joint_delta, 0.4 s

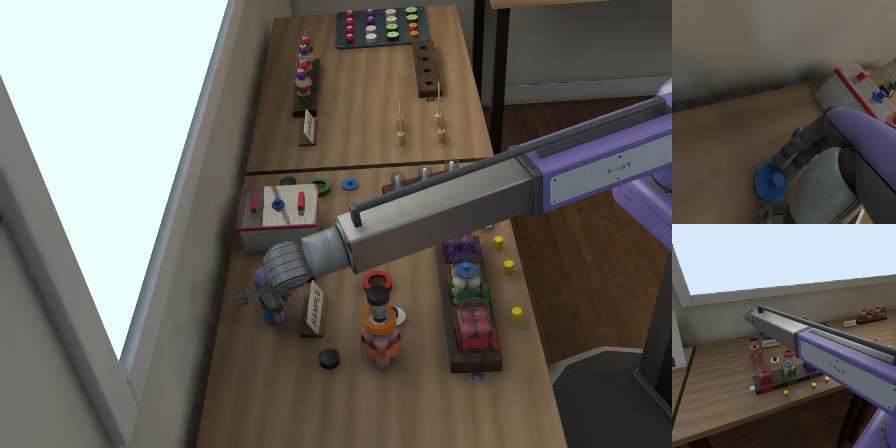R joints 3 84 306 -37 -81 88, 854 -150 24, 0 0 -100, 6 -100 0, 30, tips 15 21 122, 23 70 123, 6 63 123, -9 31 78, -18 32 70. Torso joints 684. Base. Camera 1009 879 1071, -22 -74 -64, -93 35 -9

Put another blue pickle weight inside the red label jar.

R500500500500500500484t500508500i500489499m500493500r500500499l501500501 B500500500
